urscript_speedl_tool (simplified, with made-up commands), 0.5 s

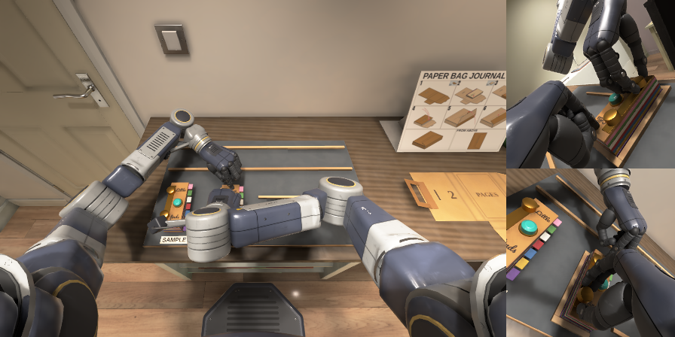R -85 522 217, 0 100 0, -1 0 100, 25, tips 15 26 124, 24 66 126, 7 65 126, -10 43 56, -22 42 51. L -66 531 320, 36 86 -36, -71 50 49, 0, tips 21 -44 81, 17 -48 125, 6 -44 74, -10 -40 66, -22 -39 59. Base. Head 0 54. Camera 1479, 0 81 59, 100 0 0

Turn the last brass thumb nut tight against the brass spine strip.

right: speedl(in_tool([0.001, 0.001, -0.006, 0.00, 0.00, -0.36]), a=5)
right: rq_move(185)
right: set_thumb([0.000, 0.000, 0.000])
right: set_index([0.000, 0.000, 0.000])
right: set_middle([0.000, 0.002, 0.000])
right: set_ring([0.000, -0.003, 0.014])
right: set_little([0.000, -0.003, 0.010])
left: speedl(in_tool([0.000, 0.000, 0.000, 0.00, 0.00, 0.00]), a=5)
left: rq_move(255)
left: set_thumb([0.000, 0.000, 0.000])
left: set_index([0.000, 0.000, 0.000])
left: set_middle([0.000, 0.000, 0.000])
left: set_ring([0.000, 0.000, 0.000])
left: set_little([0.000, 0.000, 0.000])
set_base([0.000, 0.000, 0.000])
set_head([0.00, 0.00])
